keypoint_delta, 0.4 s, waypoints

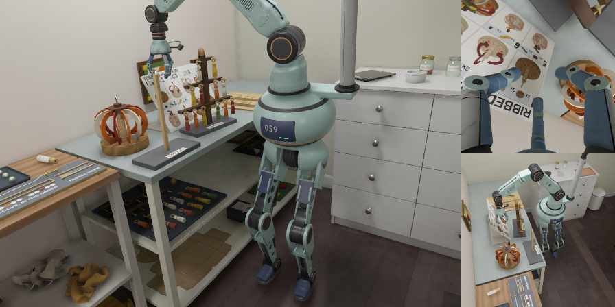R -323 264 1548, -3 100 -2, -50 -4 -86, 58, tips 0 -37 146, 32 18 146, -32 18 146. Base. Camera 1283, -3 40 92, 100 7 0

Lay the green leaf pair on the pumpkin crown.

R600526612513499500498500499t500501500i500500500m500500500
